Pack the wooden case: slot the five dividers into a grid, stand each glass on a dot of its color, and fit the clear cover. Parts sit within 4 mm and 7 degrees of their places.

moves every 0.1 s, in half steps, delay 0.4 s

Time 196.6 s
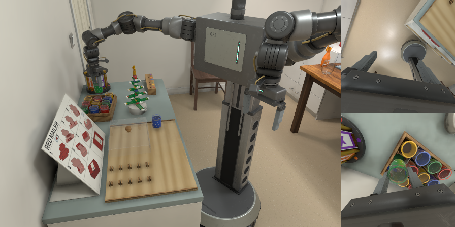C531 R384671613500600500575500434049e439580628 L575618426500600500445500583110e635536420

R501518498
R503534499e497526491
R503546499502502501500e495530490 Le503500499
R501554503
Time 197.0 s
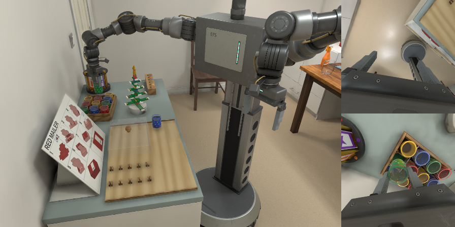C531 R384671613500600500575500434049e439580628 L575618426500600500445500583110e635536421

R500554500500500500500
R498542499
R502540501
R502532501
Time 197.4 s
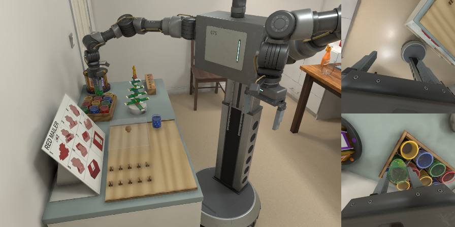C531 R384679613500600501575500434049e439583627 L575618426500600500445500583110e635535420

R500524500500500500510
R500512500
hold
hold
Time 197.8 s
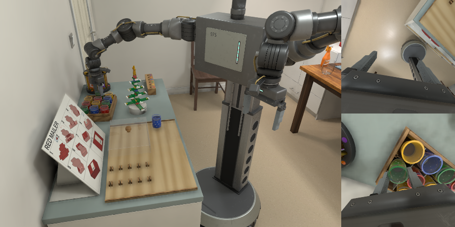C531 R384688613500600500575500434049e438589624 L575618426500600500445500583110e635536420

hold
hold
hold
R500486500
R501470498
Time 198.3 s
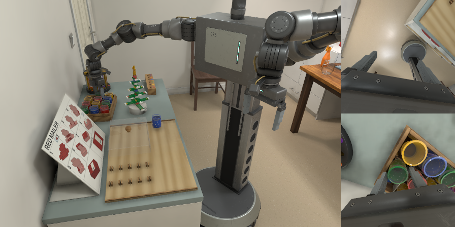C531 R384690613500600500575500434059e438591623 L575618426500600500445500583110e635536420

R506442489500506500500
R516424478499512502513
R534434450499528504500
R553460425497544503500
R563484407497554503500
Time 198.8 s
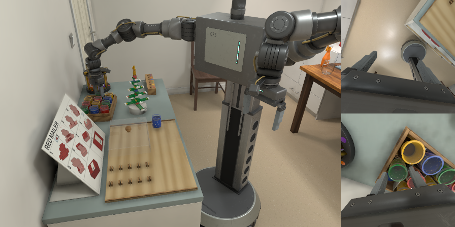C531 R384687612500600500575500434059e438589624 L575618426500600500445500583110e635536420

R565494401497556503500
R565502400499556504500
R565502400498556506500e491498476
R567500402498558506500e485496463
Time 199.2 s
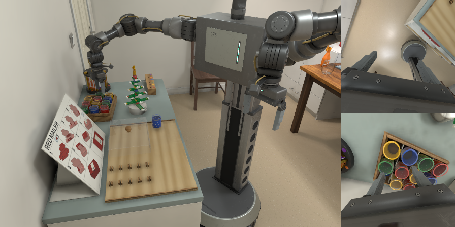C531 R392675602498600499558500419072e440583631 L575618426500600500445500583110e635536420

R566498404498558506500
R566500404498558506500
R566500404498558506500
R566502404501558504500e477494410
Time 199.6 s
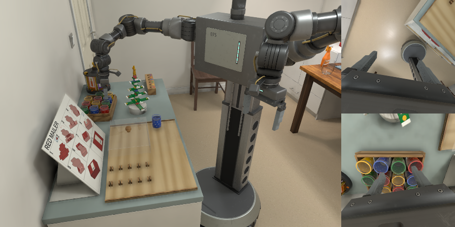C531 R404675582494600500524501403072e440583630 L575618426500600500445500583110e635536420

R569500407501556504500e481482394 Le500500500
R577500414503558505500e485472387
R590498427503560505500e493468384
R601498445503560505500e500474394
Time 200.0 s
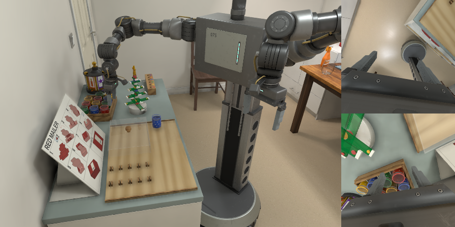C531 R418675563490599502484500401072e436584618 L575618426500600500445500583110e635536421

R606498460503558505500e505476398
R613502477503556503500e512484401
R618496483503554503500e513482405
R620504496504550501500e521486406
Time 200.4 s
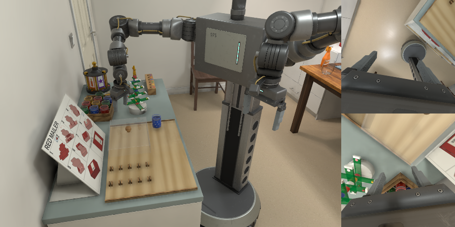C531 R434675547488599508448501415072e433579596 L575618426500600500445500583110e635536421

R619500498504550501500e525488405
R611510501504546501500e528506410
R599516501504540501500
R567526501503528499500
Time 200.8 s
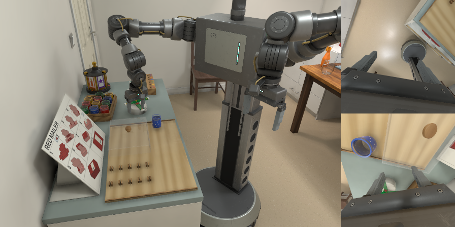C531 R456675542489598514420500440072e435575577 L575618426500600500445500583110e635536421

R534528501503516499500
R511520499
hold
hold
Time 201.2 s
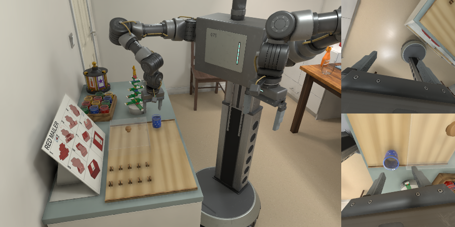C531 R477677542492598519406500465072e440576559 L575618426500600500445500583110e635536421

hold
R500508500
R500518500497500501500
R500536500
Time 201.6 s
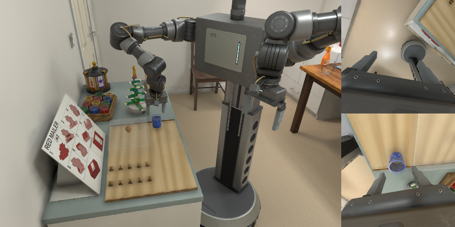C531 R480681542494598521405500469072e441580554 L575618426500600500445500583110e635536421

R502544501500500500490
R501540503
R499528502500500500471
R500516500
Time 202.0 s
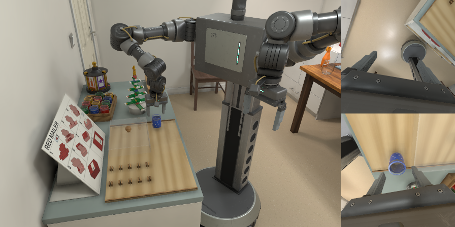C531 R480683542493598520405500469072e441581555 L575618426500600500445500583110e635536421

hold
R500504500
hold
hold
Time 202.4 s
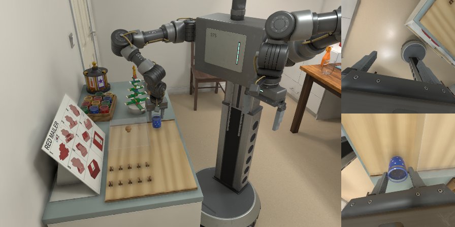C531 R480690542494598520405500469049e442588554 L575618426500600500445500583110e635536421

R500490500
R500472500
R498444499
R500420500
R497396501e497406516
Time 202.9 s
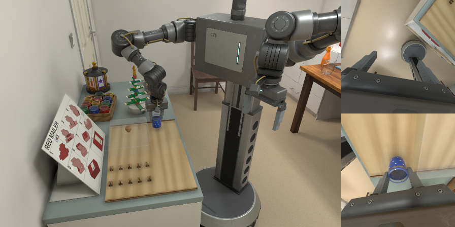C531 R480690542493598520405500469049e442589554 L575618426500600500445500583110e635536421

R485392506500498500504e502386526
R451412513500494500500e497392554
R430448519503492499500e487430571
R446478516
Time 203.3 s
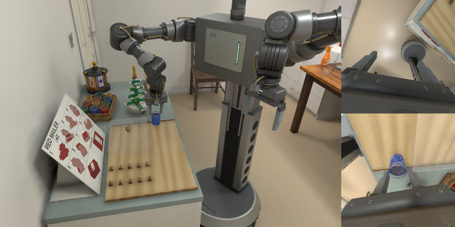C531 R480678542494598519405500469050e441581555 L575618426500600500445500583110e635536421

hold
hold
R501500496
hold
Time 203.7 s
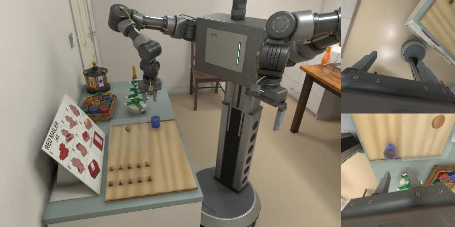C531 R471663545493598519406500466044e440562565 L575618426500600500445500583110e635536421

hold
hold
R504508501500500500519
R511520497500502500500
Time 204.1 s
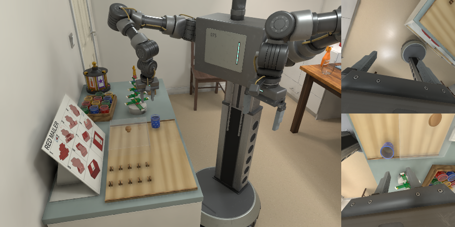C531 R469663545493598520406500465044e440561567 L575618426500600500445500583110e635536421

R523538493
R531554489500504500500
R535564489500504500500
R535564491498504499500
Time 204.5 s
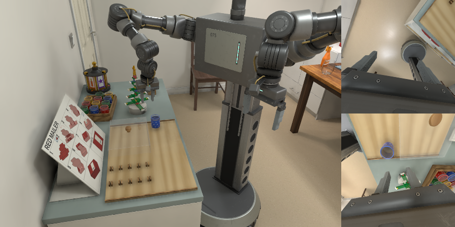C531 R470664545493598520406500466047e440561567 L575618426500600500445500583110e635536421

R525550494
R516532497500502500500
R507514498
hold
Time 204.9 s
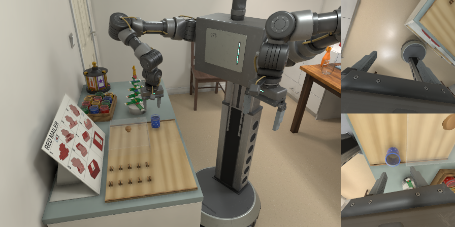C531 R476675543493598520405500468063e440570559 L575618426500600500445500583110e635536421

hold
R498510499
R498522499
R498536499e503526492
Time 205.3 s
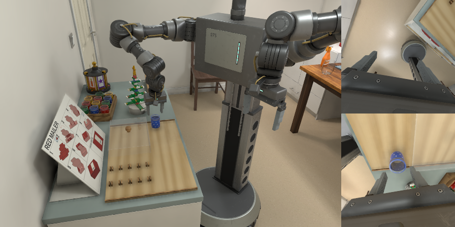C531 R479680542494598520405500469063e442578554 L575618426500600500445500583110e635536421

R500544500497500501500
R500538500
R499528502500500500481
R500514500
R502508501
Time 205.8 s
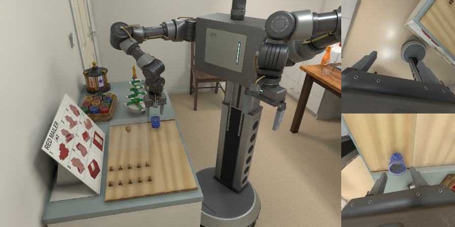C531 R478684542494598520405500469063e442581554 L575618426500600500445500583110e635536421

hold
hold
hold
R500502500498500499494
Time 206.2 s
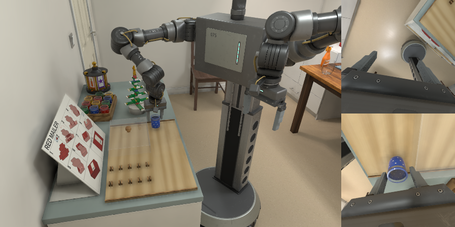C531 R478690542494598520405500469054e442586553 L575618426500600500445500583110e635536421

hold
hold
R500486500
R500470500
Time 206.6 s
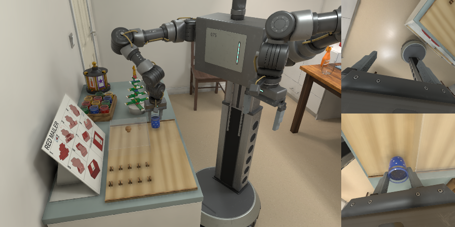C531 R478690542494598520405500469048e442586553 L575618426500600500445500583110e635536421

R500442500
R500422500
R496400501e504408514
R485392506502498501500
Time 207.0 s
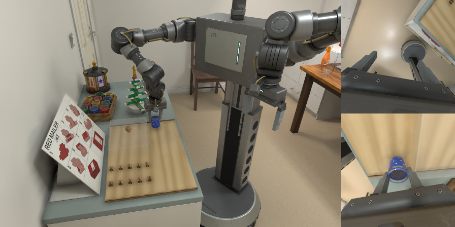C531 R478689542494598519405500469048e442585554 L575618426500600500445500583110e635536421

R451412513502494501500
R416444523502490501500
R391478531500488500500
R378492535500488500500
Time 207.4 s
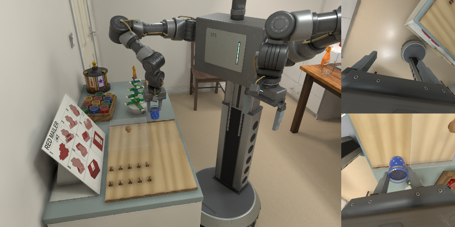C531 R478673542493598519405500469048e441573556 L575618426500600500445500583110e635536421

R379500540500486500500e482500597
R384500543499486502500e489500589
R389498549499486502500e494500587
R392498557499486502500
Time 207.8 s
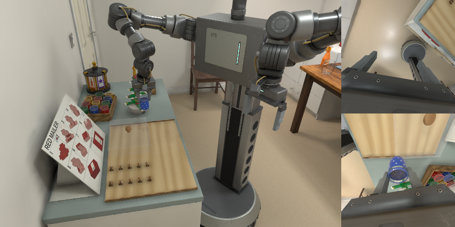C531 R461663546492598519407500462048e438561571 L575618426500600500445500583110e635536421

R394500564499484502500
R397500569501484503500
R399500574502486501500
R403500575500486500500
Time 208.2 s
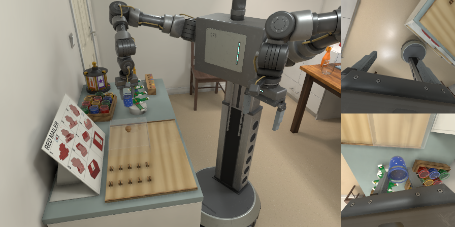C531 R438663555491598518411500454048e435562590 L575618426500600500445500583110e635536421

R406500578499486502500
R408498581501486503500
R407498583501484503500e509530556
R408500581499484502500
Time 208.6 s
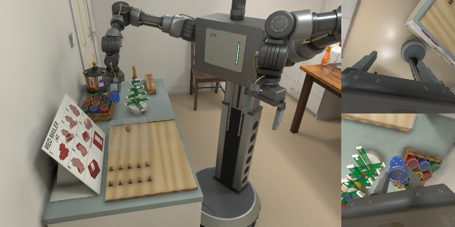C531 R418663569490598517416501445048e436564606 L575618426500600500445500583110e635536421

R407502583499486502500
R406500580501486503500e502522518
R408498581502486501500e499522504
R411502578502486501500e494528492
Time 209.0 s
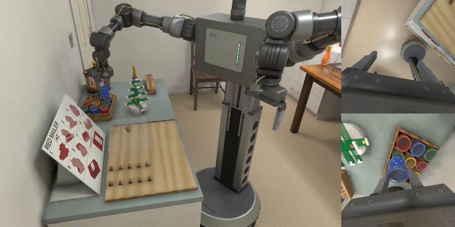C531 R400663585488598516422500437048e437568619 L575618426500600500445500583110e635536421

R414514573501486503500
R426530564501488503500
R451538540499492502500
R475536517
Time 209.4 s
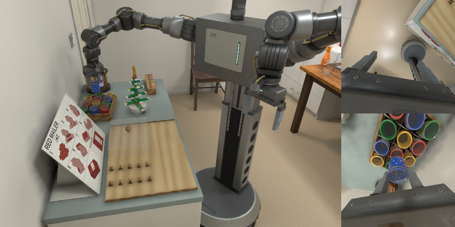C531 R382663602487598514429500430048e438573624 L575618426500600500445500583110e635536421

R491522501
hold
hold
R503498499
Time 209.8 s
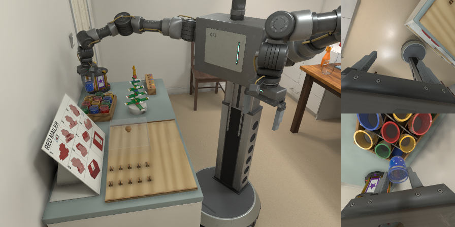C531 R369669613485598513434500425048e436579618 L575618426500600500445500583110e635536421

hold
hold
R500510500
R503520499
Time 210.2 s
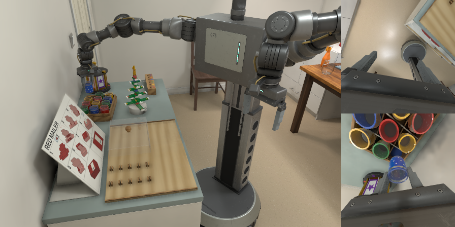C531 R369671613485598513434499425048e436581617 L575618426500600500445500583110e635536421

R503536499502498501500
R500546500e498540493
R500554500
R501554503
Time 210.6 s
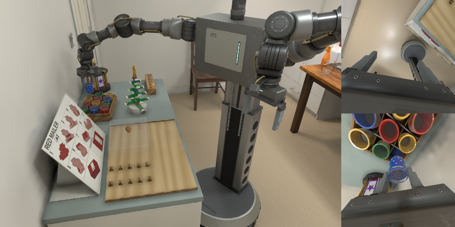C531 R369672613485598513434500425048e436581617 L575618426500600500445500583110e635536421

R500550500
R500542500
R501532498
R500522500500500500510
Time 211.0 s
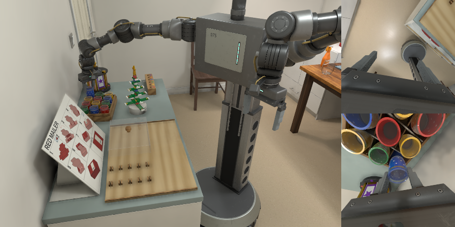C531 R369681613485598514434500425048e435588615 L575618426500600500445500583110e635536421

R501512498
hold
hold
hold
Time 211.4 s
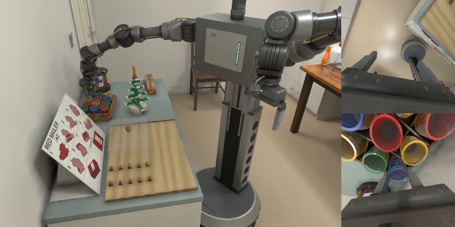C531 R369689613484598514434500425048e435594612 L575618426500600500445500583110e635536421

hold
R499486502
R500468500
R508440490500502500500
R521424475498506499497
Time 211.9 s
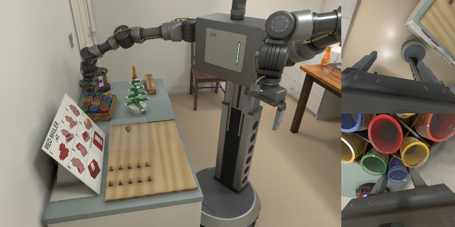C531 R369690613485598514434500425058e435595611 L575618426500600500445500583110e635536421

R542432449497510497500
R561458424497514495500
R574484407497518495500
R575496403497520495500
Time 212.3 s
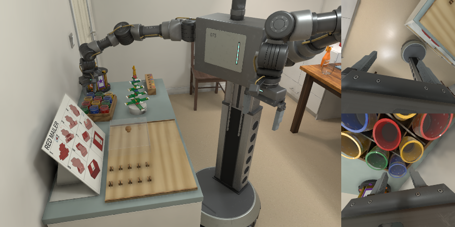C531 R370683611484598514434500425058e435591614 L575618426500600500445500583110e635536421

R577502403495520496500e496494486 Le500500500
R577502403495518496500e491494478
R579502404493520496500e492496472
R577502401494520494500e490496461
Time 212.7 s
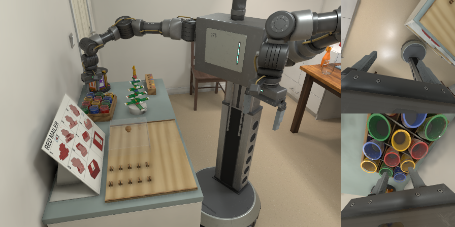C531 R382675597488598513426500432055e436584619 L575618426500600500445500583110e635536421

R577502401496520494500e489492450
R577502401496518494500e491490444
R575500401495518496500e490484442
R574502405495518496500e493490439 Le498498499
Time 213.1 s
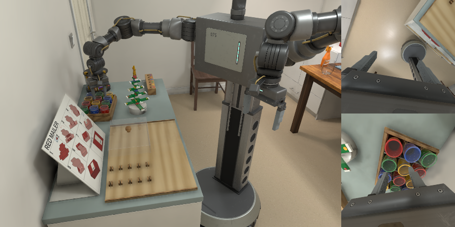C531 R397675578491599511418499443055e435583616 L575618426500600500445500583110e635536421

R575500403492520497500e495496439
R577500401493520496500e497498434
R577500403495520496500e500492424
R574500405494518498500e503492423
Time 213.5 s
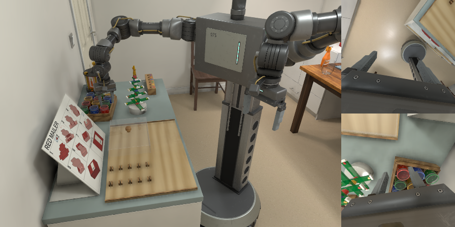C531 R412675558495599509411500454055e433581605 L575618426500600500445500583110e635536421

R574500405494518498500
R575500403494518498500
R570506410494518498500
R563512418494516498500
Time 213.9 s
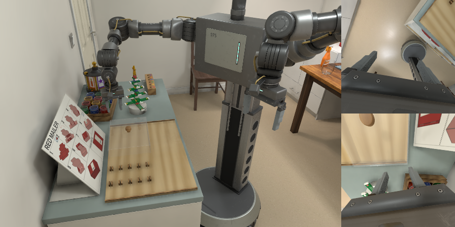C531 R427675539498600505406500466055e433580591 L575618426500600500445500583110e635536421

R544518443496512499500
R526522467496506499500
R508516490
hold
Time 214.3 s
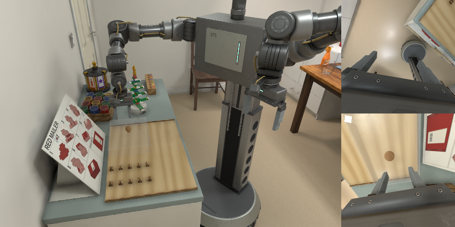C531 R441676520499600502402500478055e435581575 L575618426500600500445500583110e635536421

R499500502
hold
hold
R501510498
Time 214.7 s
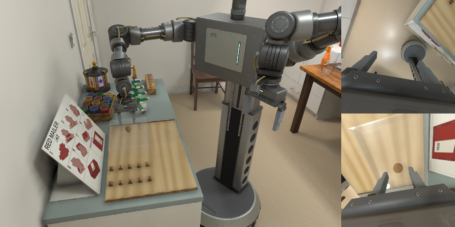C531 R446679514500600500402500482055e436585568 L575618426500600500445500583110e635536421

R502522501500502500500
R502536501e503516491
R500542500500500500491
R500538500
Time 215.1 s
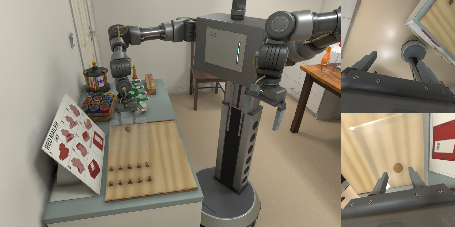C531 R446679514500600500402500482055e436585569 L575618426500600500445500583110e635536421

R500528500
R500514500
hold
hold
